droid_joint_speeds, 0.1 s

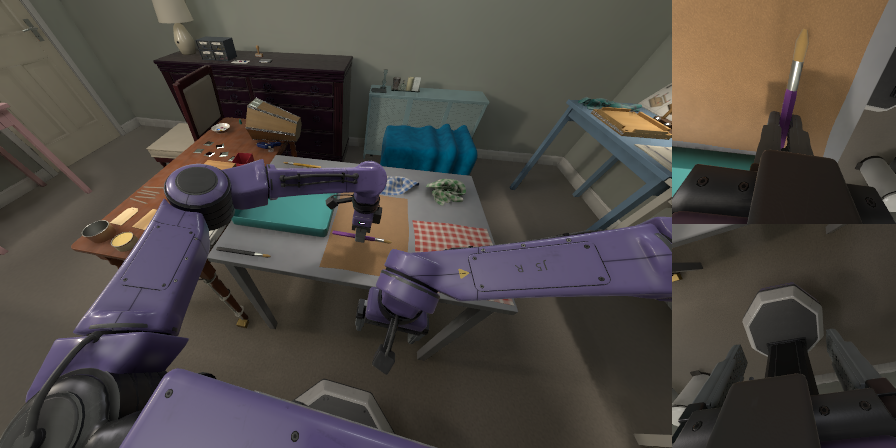R joints 125 28 68 135 88 79 -106, 290 -47 107, 0 0 -100, 0 -100 0, 94. L joints 100 17 73 78 -49 -95 -3, 551 44 66, -1 1 -100, -100 -2 1, 12. Torso joints 638. Base. Camera 126 18 592, 64 15 -75, 23 -97 0

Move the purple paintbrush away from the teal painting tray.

[0.00, 0.00, 0.00, 0.01, 0.00, 0.00, 0.01, 0.00, -0.16, -0.08, -0.09, -0.07, -0.17, 0.22, -0.07, 0.90, 0.000, 0.000, 0.000, 0.00]
